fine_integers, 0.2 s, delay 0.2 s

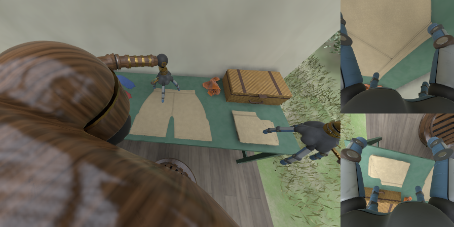R 578 -351 1058, 0 0 -100, 0 100 0, 195, tips 0 -110 179, 109 0 179, 0 109 179, -109 0 179. L 615 482 886, 9 -3 -100, -45 89 -7, 195, tips 0 110 179, 146 0 157, 0 -110 179, -146 0 157. Base. Head 37 60. Camera 89 41 1643, 39 30 -87, 60 -80 0
57849,-35123,105838,-7,-31398,-8,19540,0,-10957,17894,10937,2,17900,1,10937,17900,-10937,2,17900,61538,48241,88559,-7133,29807,-754,19540,0,10967,17889,14614,0,15741,-2,-10983,17879,-14615,0,15740,0,0,0,6477,10495

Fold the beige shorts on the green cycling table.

57852,-35127,105812,-6,-31406,-14,19540,0,-10955,17894,10935,2,17900,1,10935,17900,-10935,3,17900,60948,51981,89653,-7757,30103,-475,19540,0,10977,17882,14641,0,15772,-2,-10983,17879,-14637,0,15772,2,-16,0,6480,10492
